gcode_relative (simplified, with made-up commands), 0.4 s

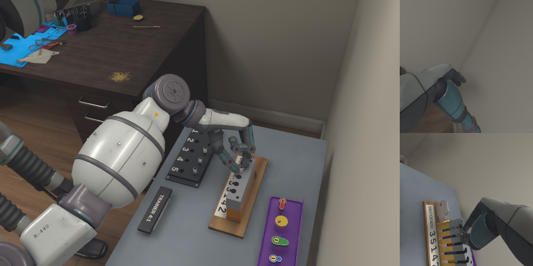R 781 19 967, 38 -31 -87, 78 61 12, 1, tips 21 41 153, 24 70 154, 9 55 79. L 614 532 1297, 78 -26 -57, -23 -96 14, 119, tips 21 13 152, 30 -130 154, 6 -130 154. Camera 884 -542 1642, -24 67 -71, 96 28 -6

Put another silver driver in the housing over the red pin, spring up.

T1 G91 G1 X0.0 Y0.0 Z0.0 A0.0 B0.0 C0.0 S9.9
T1 M100 (thumb) 0.0 -3.3 -0.2
T1 M100 (index) -0.4 7.4 -0.2
T1 M100 (middle) 0.0 -1.5 7.5
